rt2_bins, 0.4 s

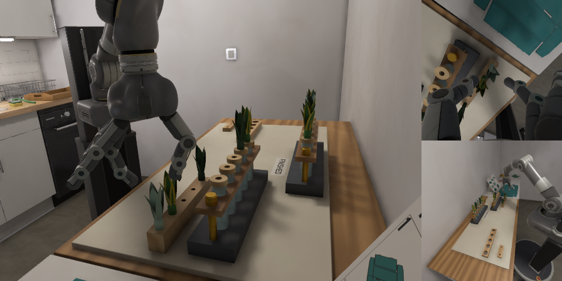R 695 -198 171, 0 0 -100, -48 -88 0, 54, tips 0 -40 176, 30 125 157, 0 37 178, -30 124 157. Camera 1143 -422 380, -74 60 -30, 64 77 -5

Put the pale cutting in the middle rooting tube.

0 127 128 96 127 127 128 189 128 133 128 128 128 128 128 124 128 128 128 128
